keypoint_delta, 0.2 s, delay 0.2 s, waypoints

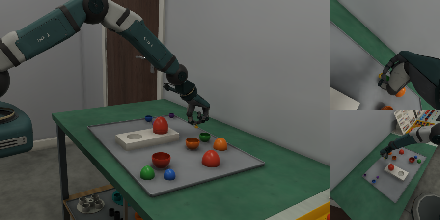R 140 382 1103, 0 100 0, 88 0 47, 0, tips 18 35 106, 19 53 108, 7 44 67. Base. Camera 440, 1 28 96, 100 -3 0

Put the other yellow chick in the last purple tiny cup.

R465500596499501497504501506t500503498i500496498m500500500 B500500500
